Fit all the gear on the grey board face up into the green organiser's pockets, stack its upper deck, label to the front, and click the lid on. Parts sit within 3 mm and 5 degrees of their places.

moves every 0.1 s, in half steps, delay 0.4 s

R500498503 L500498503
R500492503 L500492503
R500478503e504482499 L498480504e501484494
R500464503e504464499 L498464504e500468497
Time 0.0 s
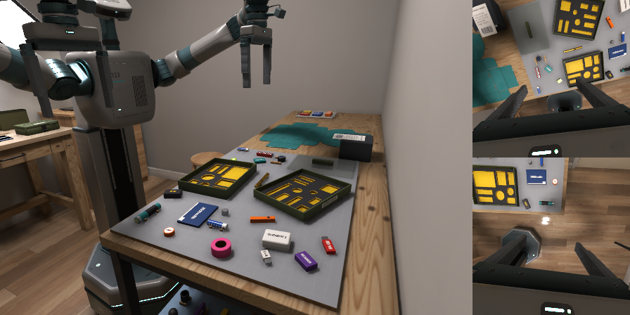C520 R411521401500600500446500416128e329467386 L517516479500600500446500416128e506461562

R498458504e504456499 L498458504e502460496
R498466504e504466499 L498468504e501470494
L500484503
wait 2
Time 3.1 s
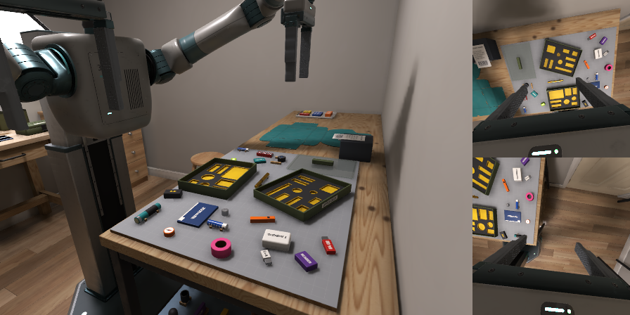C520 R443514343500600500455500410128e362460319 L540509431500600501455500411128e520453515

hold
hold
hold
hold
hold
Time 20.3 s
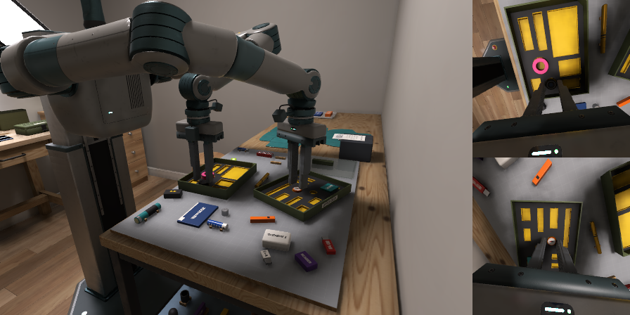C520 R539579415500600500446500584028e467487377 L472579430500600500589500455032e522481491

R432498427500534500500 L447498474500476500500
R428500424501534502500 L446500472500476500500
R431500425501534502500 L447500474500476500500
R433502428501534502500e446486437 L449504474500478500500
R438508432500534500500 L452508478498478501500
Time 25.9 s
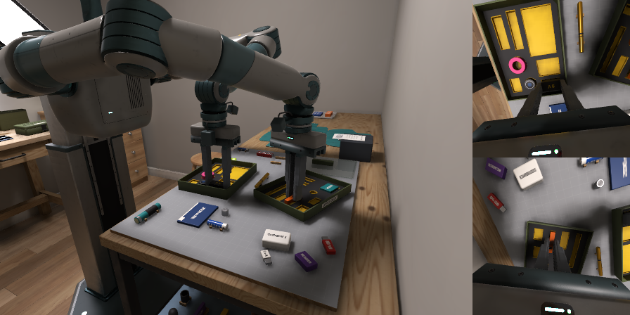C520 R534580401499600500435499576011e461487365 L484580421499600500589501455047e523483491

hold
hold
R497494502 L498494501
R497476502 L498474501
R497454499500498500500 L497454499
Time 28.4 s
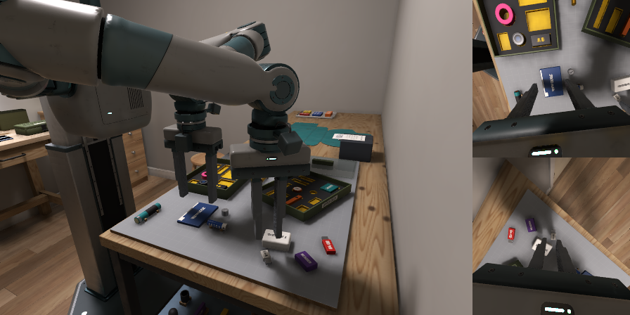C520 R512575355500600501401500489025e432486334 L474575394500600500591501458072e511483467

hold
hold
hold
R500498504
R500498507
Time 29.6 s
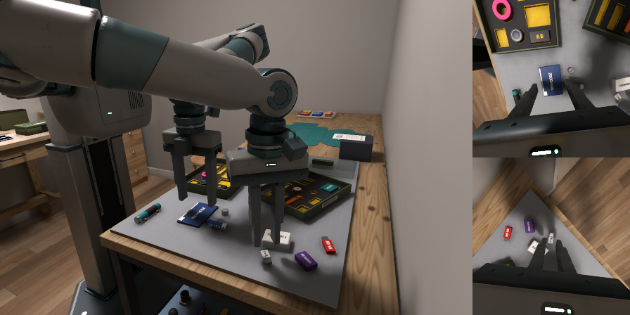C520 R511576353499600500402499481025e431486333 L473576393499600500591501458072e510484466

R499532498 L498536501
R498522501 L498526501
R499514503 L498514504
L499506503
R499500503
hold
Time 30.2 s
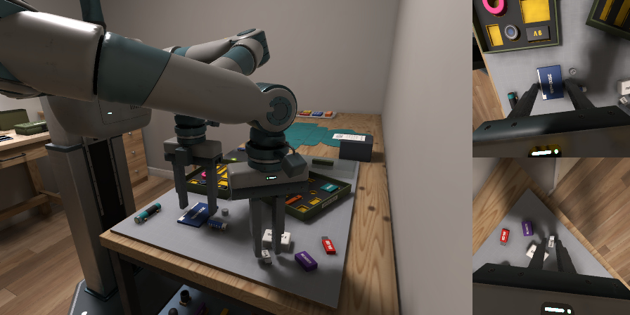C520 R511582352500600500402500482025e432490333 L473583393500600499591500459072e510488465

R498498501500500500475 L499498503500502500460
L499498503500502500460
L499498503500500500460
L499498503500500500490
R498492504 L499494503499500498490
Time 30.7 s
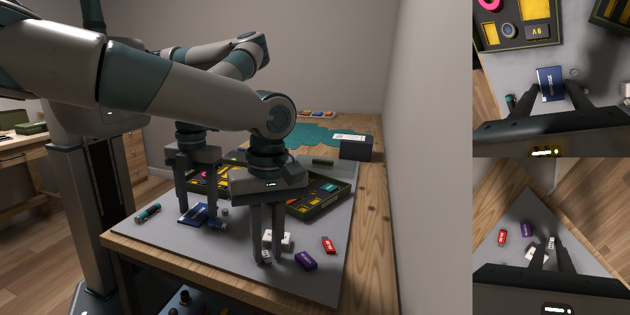C520 R511585352500600500402500482025e432491333 L473585393500600499591500459072e510490465

R498474504 L499474503499500498490
R500452504 L499452505
R506440513500510500500 L504440514
R514442524500522500500 L509442527
R529456541498532501500 L517456548
R543470556498540501500 L527470568
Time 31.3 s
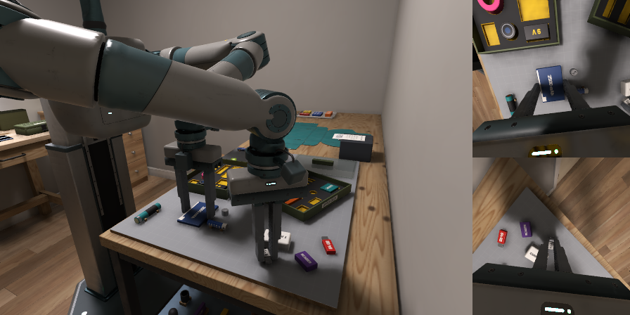C520 R511584352500600500402500482014e431490333 L473584393500600499591500458061e510489465

R552484571500542500500 L534486587501502502500e540482574
R558492577500544500500 L539492596
R560496580499542498500 L539498600
R560498583499544498500 L538498601
R561498585499544498500e568506574 L539498603502502499500
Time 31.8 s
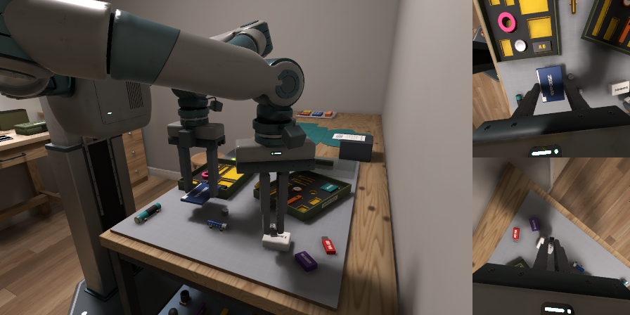C520 R516573358500600500400500500014e436485337 L476573400501600499591499458061e514481473

R561498585502544499500e565506577 L539498603
R561498582501542497500 L541500602
R560498580499542498500 L539502600
R558502577499542498500 L536504595e518502599
R552506571499544498500 L534508587501502502500e512504589
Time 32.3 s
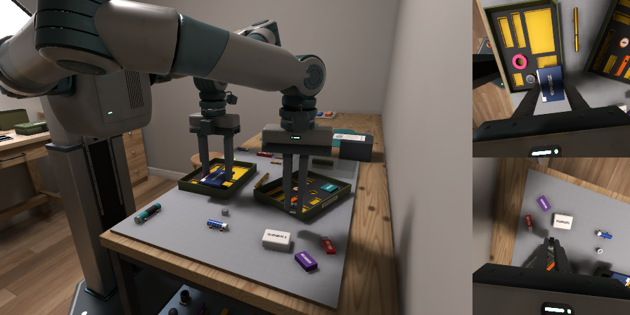C520 R528572374500600500405500531014e450485351 L484573420500600499590500457061e523478494

R542510558499542498500 L526512571
R530514542499538498500 L519514551
R516510523502524499500 L509510530502500499500
hold
hold
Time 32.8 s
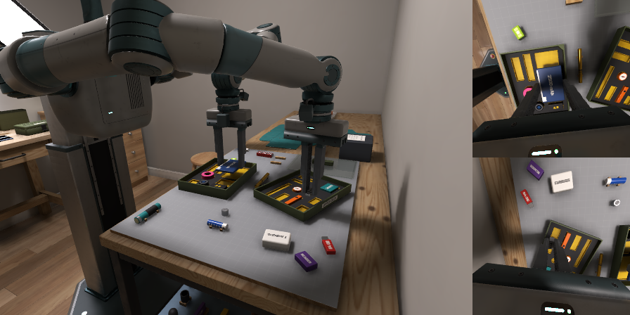C520 R542572393500600500421500561014e463487369 L493573442500600499590499456061e528478517

hold
hold
hold
hold
hold
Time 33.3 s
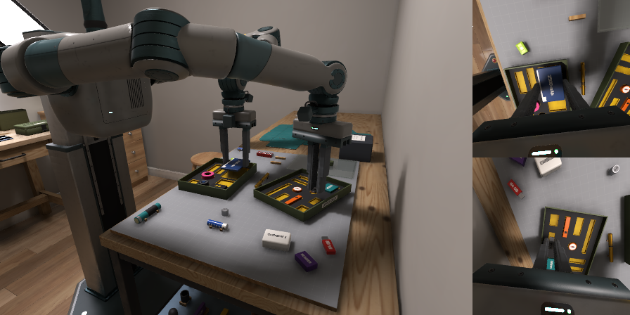C520 R547575400500600500436500576014e467489376 L497576451500600499590500455061e528479525

R496498498 L496498498
hold
hold
R496498500
hold
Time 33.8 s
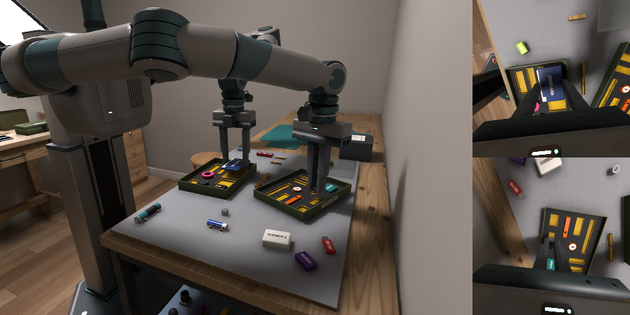C520 R547575400500600500435500576014e467489376 L497576451500600499590500455061e528479525

hold
L497512499
L498524497
L498532497
L498528497
L496520500
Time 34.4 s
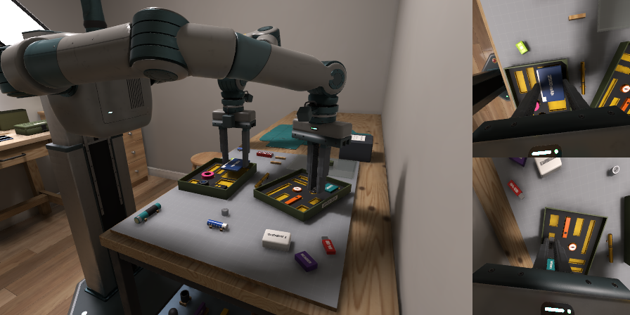C520 R547575400500600500435500576014e467489376 L496576451500600499590500455061e528479524

L497512499
hold
L497502499502500499510
L497500499502500499504
L497496499
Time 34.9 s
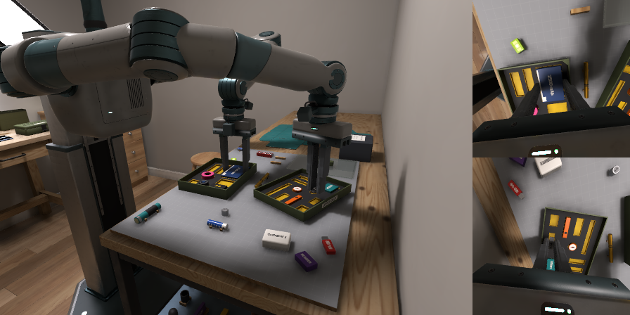C520 R547575400500600500435500576014e467489376 L496582451500600500589500455061e529484523

L497478499
L499456498
L509446495e496462512
L521454488
L540472473
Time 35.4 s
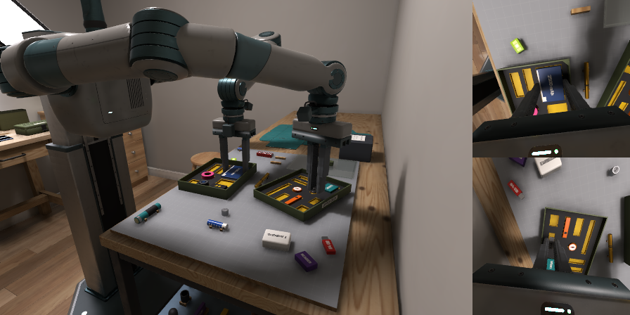C520 R547575400500600500435500576014e467489376 L496582451500600500589500455061e529484522

L559490462500500500460
L573502454500500500460
L575508454500500500486
L562512463
L546512472
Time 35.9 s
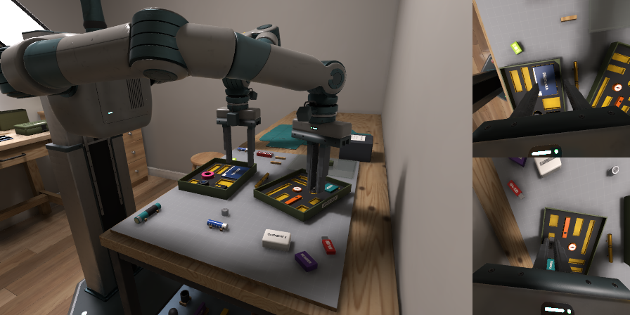C520 R547575400500600500435500576014e467489376 L501573448500600500589500455050e528478523

L525508483
L509504492
Le500498496
hold
hold
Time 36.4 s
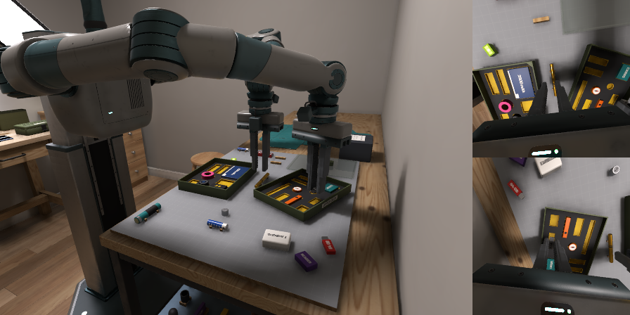C520 R547575400500600500435500576014e467489376 L515576440499600501589501455021e528482519

hold
hold
R497512499
R495526499497502499500 L498500501
R495534499 L499514498
R495532499 L499532498
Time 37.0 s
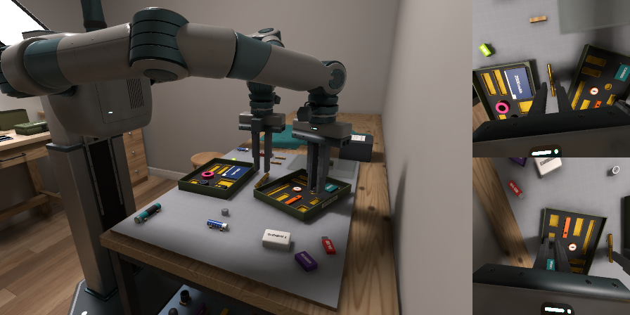C520 R547575400500600500435500576014e467489376 L517576439500600500589500455021e528482518

R497522499 L499540498
R497514499 L499536498
L497524499499500498500
R496502500 L497514499
hold
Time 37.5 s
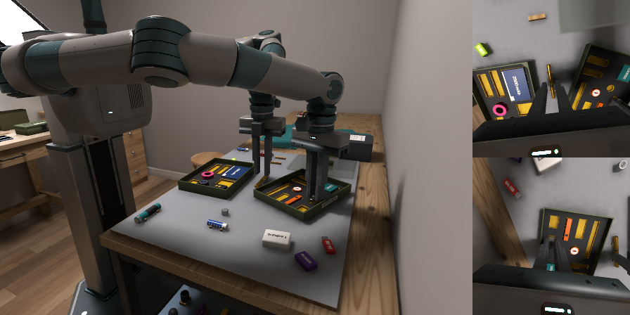C520 R547581400500600499436501577014e467492376 L517580439500600500589500455021e529483518

hold
hold
R497498499500500500510 L498498501500500500479
R497498499500500500504
hold
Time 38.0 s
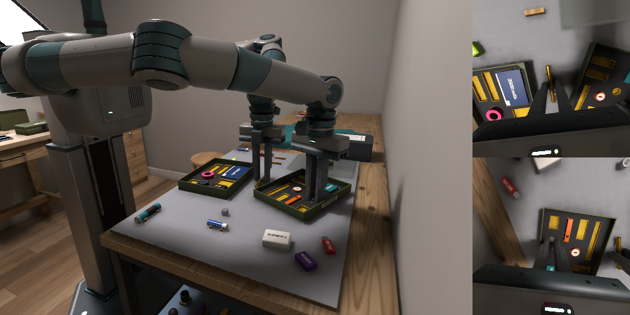C520 R547582400500600499436501577014e467494376 L517585438500600500589500455021e529487517

hold
R498486501 L497486499
R498462501 L497462499
R495448496500494500500 L498444497500504500500
R493450485500486500500 L499438494500508500500
R492466472500474500500 L503450486500512500500
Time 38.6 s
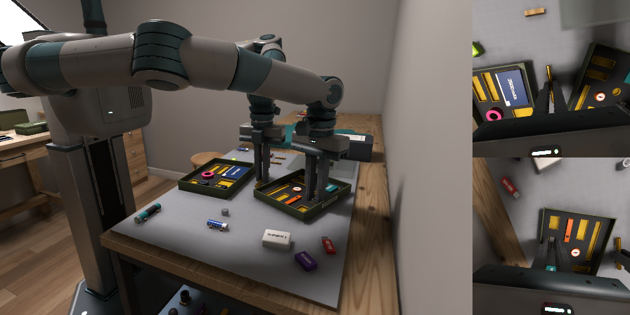C520 R547582400500600499436501577018e467494376 L517585439500600500589500455009e529487517

R491482454500466500500 L509464476500516500500
R491492438500462500509 L513480467500518500500
R486496427500462500500 L514490461500520500500e495500461
R486498422500462500500 L515496458500520500500
R485498420500460500500 L514496457499520498500
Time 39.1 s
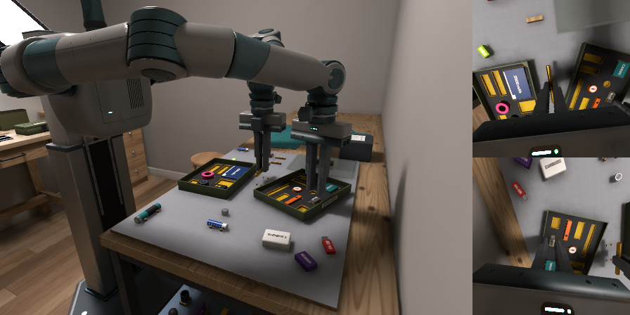C520 R547574398500600499430501571018e466489374 L517575437500600499588499452009e528482518

R487498421500460500500 L515498458499518498500
R487498421500460500500 L516498457499518498500
R487500424500462500500 L516500460500520500500
R487504428500460500500 L514504461500520500500
R488510437498462501500 L513510467499518498500
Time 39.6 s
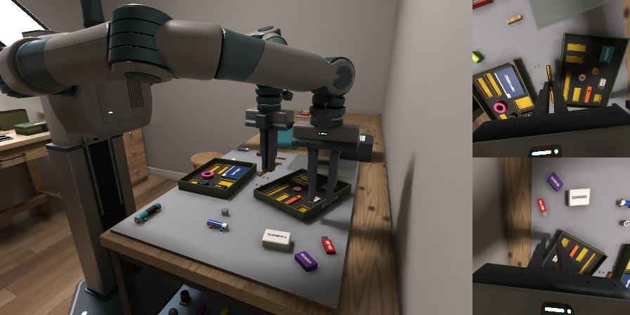C520 R545573382500600500412501547027e462490366 L521572429500600500579500439009e527481511

R490514452498464501500 L510514473499518498500
R493512469500472500500 L507512484499514498500
R495506484500484500500 L503506493
hold
R497498502
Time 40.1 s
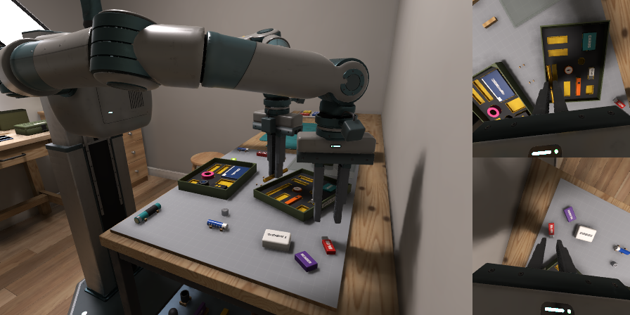C520 R543574366500600500402500520027e458493360 L525573420500600500570500429009e526484502

hold
hold
L496512500
R498500501 L496528500
R499514503 L494534501
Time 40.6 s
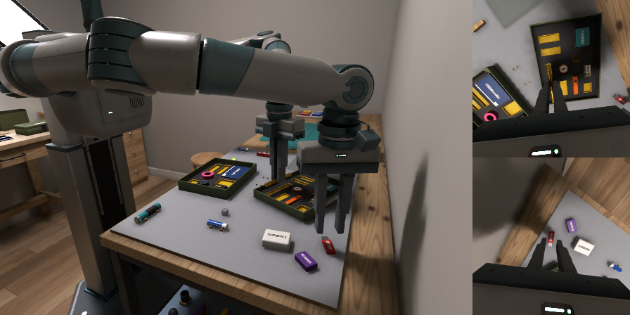C520 R542576360500600500400500504027e457494359 L526575417500600500564499424009e526486500

R499530503 L496532500501500502500
R499536503500498500500 L498522501
R498534501 L498514501
R497524502 L498506501
R497514502
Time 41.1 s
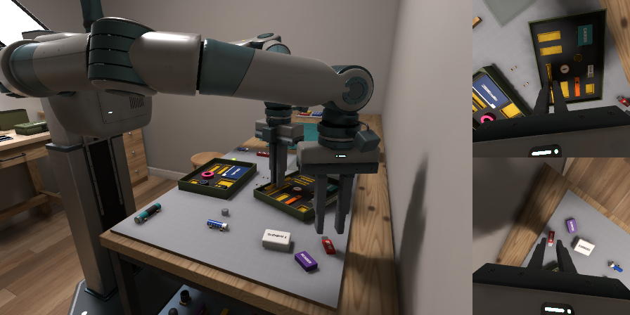C520 R542577360500600500400500505027e458495359 L526579417500600500565500424009e526488500

hold
hold
hold
R498498501500500500473 L498504501500500500510
L498504501500500500504
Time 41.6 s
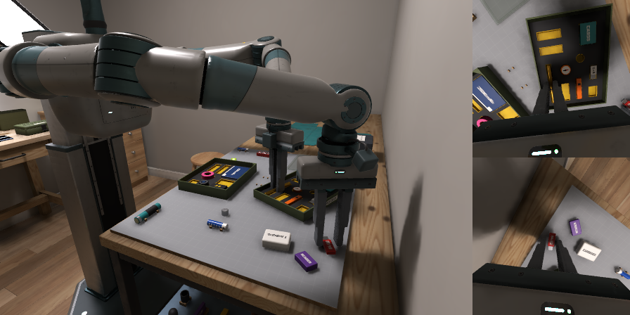C520 R542584361500600500400500504027e458499360 L526582417500600500564500424009e526490499

L498504501
hold
R497486502 L498492501
R497464502 L497468502
R494444506499504498500 L496450509500506500500
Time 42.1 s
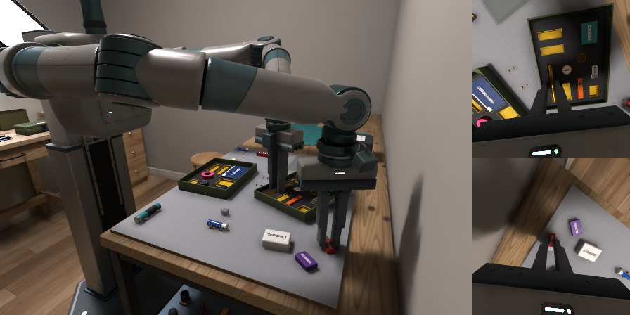C520 R543584361500600500400500504016e459500360 L526582417500600500564500424014e526490499

R493436511499510498500 L493446523500514500500
R488446523500518500500e499462503 L487460548500524500500
R485462537501522502500e499470503 L483480576500532500500e511480564
R482480548501526502500 L481492600500536500510
R479490555500526500500 L476496619501538502500
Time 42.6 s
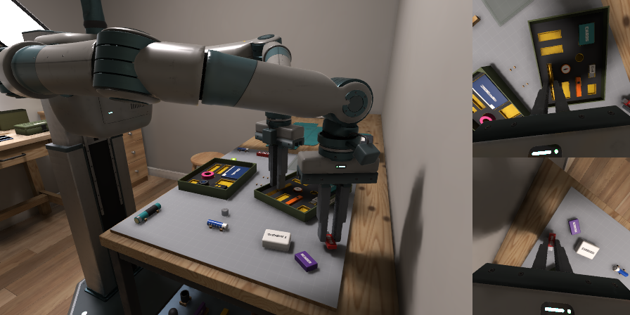C520 R543580361500600500400500504016e458496359 L526578417500600500564500423013e526488500

R477496558500528500500 L472498627501538502500
R478496560500528500500 L472498631501538502500
R478498560500528500500 L472498631501538502500
R478498560500526500500 L472498631503538501500e492498622
R478498560502526499500 L472500631503538501500e485496621
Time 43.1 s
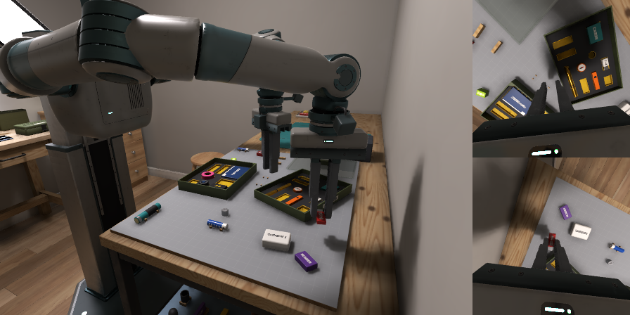C520 R540572369500600499402500521016e456489357 L522573435500600500543500410023e528483517

R476498561503526501500 L472498631503538501500
R475498559503528501500 L471498630503538501500
R476500561500528500500 L471498630503538501500
R478500560500526500500 L471500630500538500500
R478500560500526500500 L472500631500538500500e441516634
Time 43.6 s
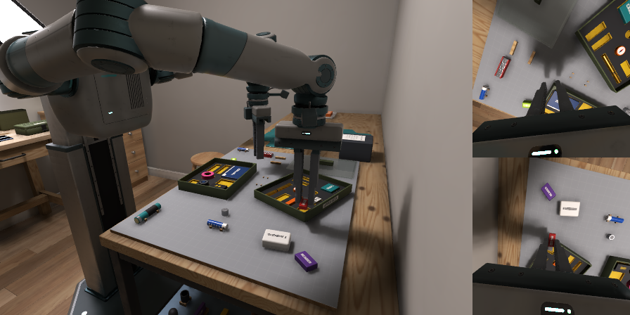C520 R535572382501600499409501542016e455485357 L516573464500600499514499401023e527482546

R479500557500526500500 L472502627503538501500
R479504555500526500500 L472504620503538501500
R481510546503526501500 L475510602503536501500
R484516535503526501500 L482514579502534499500
R488514523502520499500 L487512552503528501500
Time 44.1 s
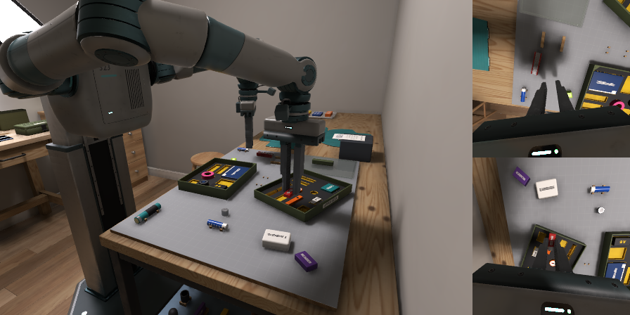C520 R530572396500600499420501560016e456482359 L509573494500600499484499401023e517485577

L492508526
R497502502500504500500
hold
R497498499
hold
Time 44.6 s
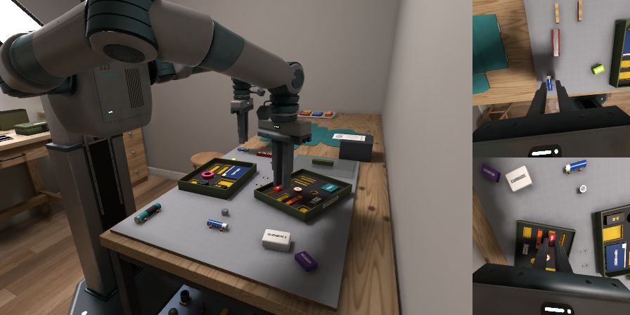C520 R527575406500600500434500575016e458481362 L504576516500600499458499409023e502491599

R499504498
R502518496
R503528493 L499506498499502498500
R502530496 L499522498
R499524498501500497500 L497534499
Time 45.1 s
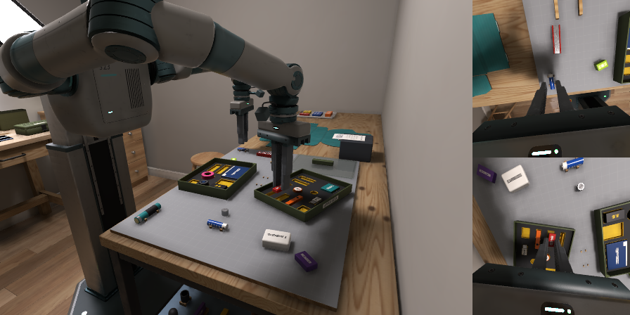C520 R527575407500600500435500576016e458481362 L504576517499600500455500411023e501491600

R497516499 L497536499
R496508498 L497528499
L496518498
L499508498
hold
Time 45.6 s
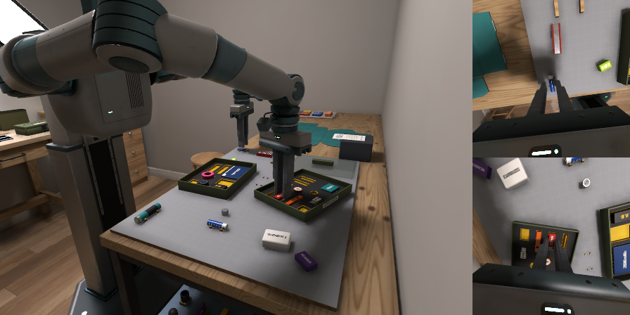C520 R527581406500600500435500576016e459485363 L504581517500600500455500411023e502492599

hold
L497498499
R497498499500500500510 L497498499500502500476
R497498499500500500504
L498498501502500499500
R498498501
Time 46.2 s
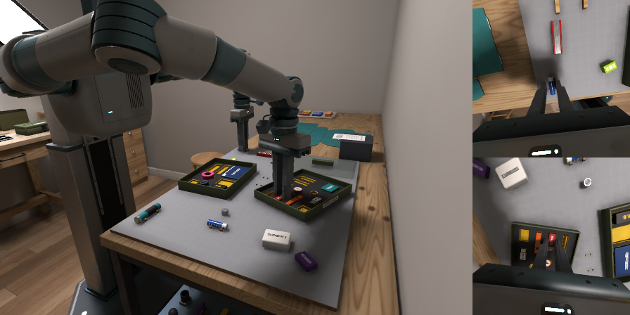C520 R527582406501600500435500576016e459486362 L504584517500600500455500411023e502494599

R498486501 L498486501
R498464501 L498464501e497484502
R493450497500504500500e496470500 L500446493500502500500e501474497
R487450494500514500500 L505438481500506500500e510470485
R477466486500524500500 L517448459500508500500e528466462
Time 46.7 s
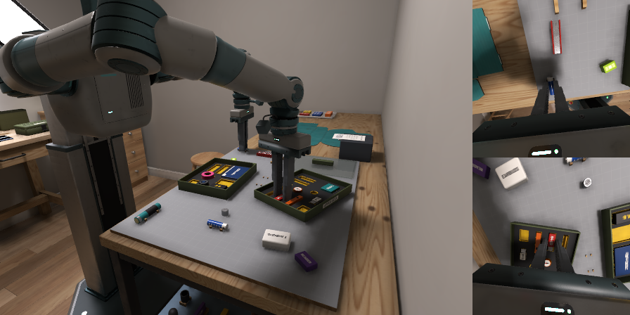C520 R527582406500600500435500576020e459486362 L504584517500600500454500411013e502494598

R466482479500532500500 L532464436500510500500
R457494472500536500504 L544478415500512500500
R450498467500538500500 L551488399500514500500
R445500468501538502500 L554494392499514498500
R443498467501538502500 L556498391499512498500
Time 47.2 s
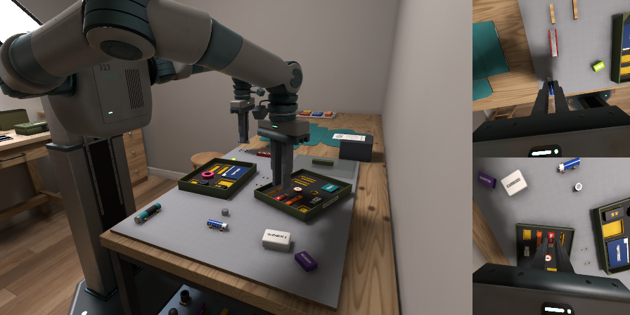C520 R526574406501600500439501580020e457480361 L505575515500600500452500412013e504489597

R442496465500538500500 L556498391499512498500e550486386
R442498465500536500500 L556498391499512498500e543488390
R442498465500536500500 L558496390499512498500e537492391
R444498466500538500500 L556498391499512498500e532500390
R443498467500538500500 L558498390499512498500e526502388
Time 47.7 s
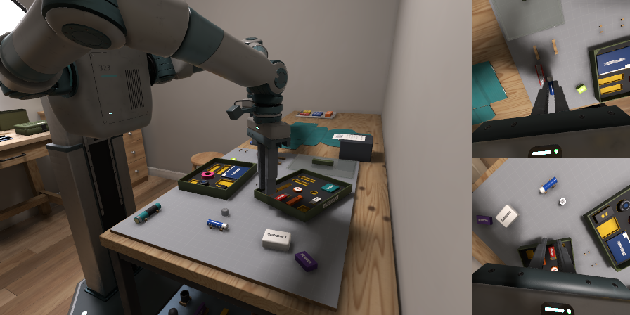C520 R515573398500600500467500595024e450476352 L518572492500600501443500418013e518483574

R443500467501538502500 L558498390498514497500e521502387
R444498466501538502500 L558496390498514497500e515506390
R444498466500538500500 L556498391499512498500
R444502466500538500500 L555500394499512498500
R446506469500538500500e461494474 L552504401499512498500
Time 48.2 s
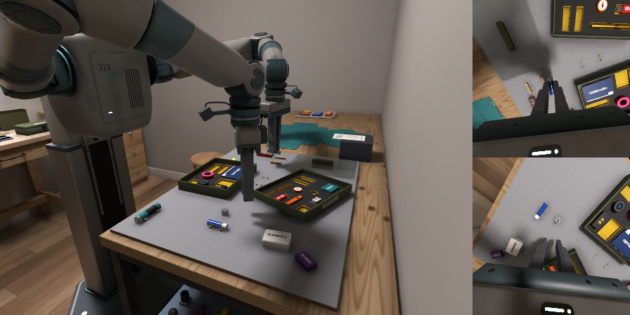C520 R503573390501600499497501600024e440472343 L532572468499600501436500423013e526482549

R454510474501536502500e469498479 L545510416498512497500
R464514480501534502500e479502485 L535514434498512497500
R477512488500528500500 L524512458499510498500
R488506496 L512506481499506498500
hold
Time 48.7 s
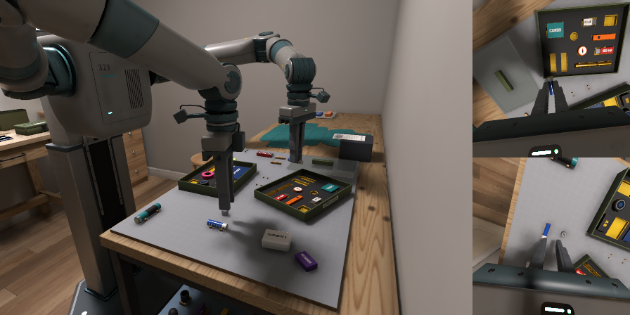C520 R491574382501600500527500596024e429469336 L545572443499600501428500431013e529484524

hold
L499498503
hold
hold
hold
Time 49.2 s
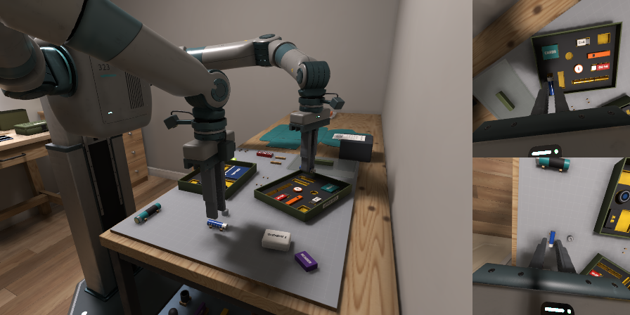C520 R486576379501600500544499590024e426469333 L551575433500600500424500435013e529487514

hold
R499500503
hold
hold
R500498500
hold
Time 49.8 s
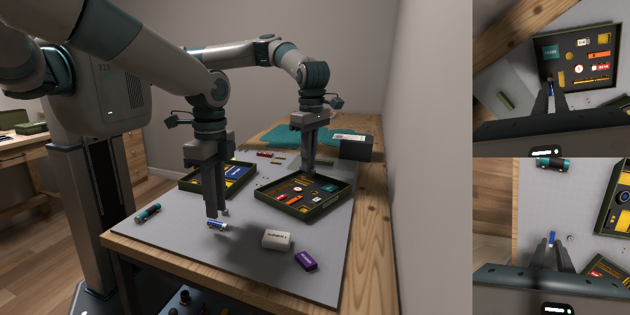C520 R486576379501600500544500590024e426469333 L551575433501600500424500435013e529487514

L498500501
L498514501
R498500501 L498528501
R498514501 L498536504
R499528503499502503500 L499532503498500501500
R499536503 L498524501
R499534503 L498516501
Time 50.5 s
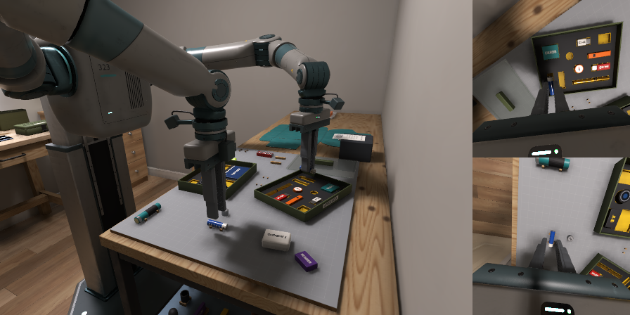C520 R486576379501600500544500590024e426469333 L551575433501600500424500435013e529488514

R497524502
R497514502 L498502501
hold
hold
L498502501500500500500
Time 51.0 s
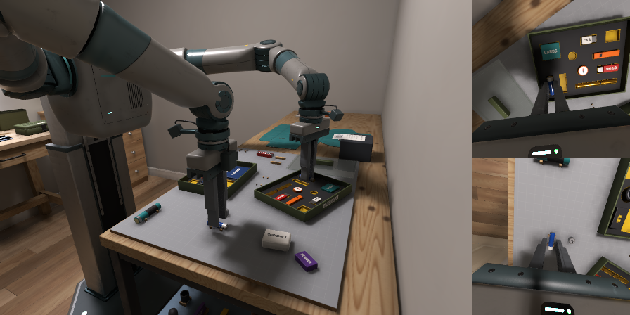C520 R486582379499600500544501590024e428473334 L551582434500600500424500435013e529492513

R498498501500500500476 L498504501500500500510
L498504501500500500504
hold
hold
R501494502 L498500504
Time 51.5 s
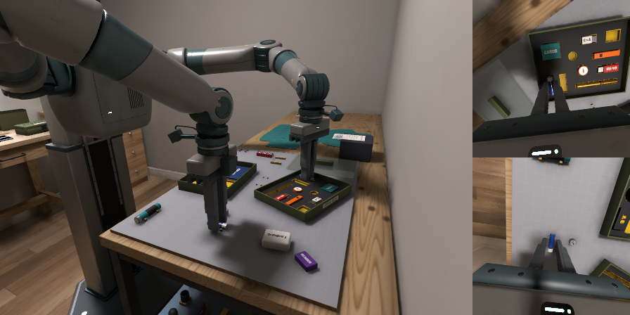C520 R486584380499600500545501590024e429474334 L551582434500600500424500435013e529492513

R501476502 L498480504
R502454503 L496458505500498500500
R509440511499504498500 L487444510500492500500
R520440521500508500500 L473450521500484500500
R545454540500512500500e541478536 L454470540500476500500e500472539
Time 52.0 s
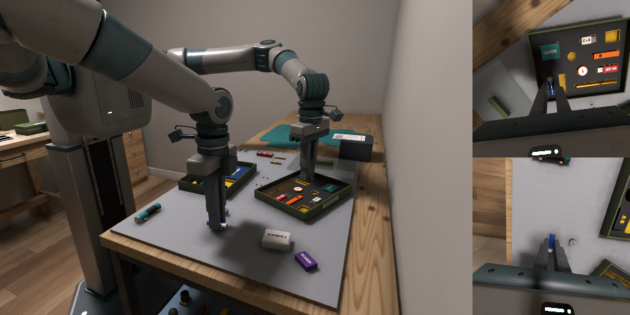C520 R486584380499600500545500590013e429474334 L551582434500600500424500435017e529492513

R565472557500516500500e565488554 L436488557500470500521e502476557
R586486572500516500500e585500570 L420498572500468500500e502480569
R595494580499516498500 L409498581501468502500e500484573
R597498584499516498500 L404498584501468502500e497486576
R597498584499518498500 L402498585501468502500e495488573
